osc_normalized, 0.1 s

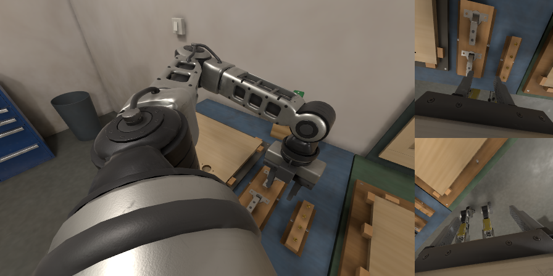R 369 -162 1049, 0 0 -100, 0 -100 0, 110. L 325 264 929, 0 0 -100, 49 -87 0, 45. Base. Head 72 39. Camera 66 82 1304, 24 74 -63, 95 -31 0

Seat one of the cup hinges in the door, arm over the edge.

[0.000, 0.000, 0.000, 0.000, 0.000, 0.000, -1.00, -0.037, 0.042, -0.077, 0.001, 0.000, 0.018, 0.18, 0.000, 0.000, 0.000, 0.000, 0.000]
